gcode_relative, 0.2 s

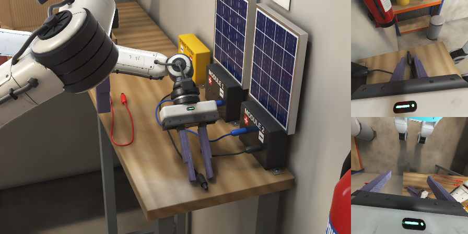R 373 3 285, 0 0 -100, 0 100 0, 128. L 595 31 18, -1 -70 -71, -100 2 0, 30. Camera 260 -918 767, 24 83 -51, 96 -27 1

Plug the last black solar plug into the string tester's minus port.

T2 G91 G1 X-0.1 Y-0.3 Z-0.3 A0.3 B0.4 C-0.1 S0.3
